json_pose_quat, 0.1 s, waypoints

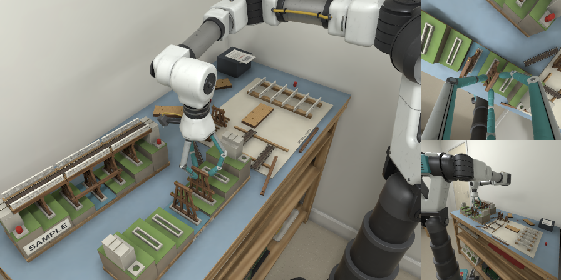R 468 -177 135, -1 -3 -100, -67 -74 3, 37, tips 0 -16 200, 25 15 200, -25 15 200. Base. Camera 500 480 817, -7 -75 -66, -100 9 0
{"arm": {"position": [0.468, -0.177, 0.135], "rotation": [0.018, 0.932, -0.361, 0.000], "gripper": 0.037, "thumb": [0.000, -0.016, 0.200], "index": [0.025, 0.015, 0.200], "middle": [-0.025, 0.015, 0.200]}, "base": [0.000, 0.000, 0.000]}

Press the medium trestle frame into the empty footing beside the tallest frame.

{"arm": {"position": [0.467, -0.178, 0.146], "gripper": 0.036, "thumb": [0.000, -0.016, 0.199], "middle": [-0.025, 0.016, 0.200]}, "base": [0.000, 0.000, 0.001]}
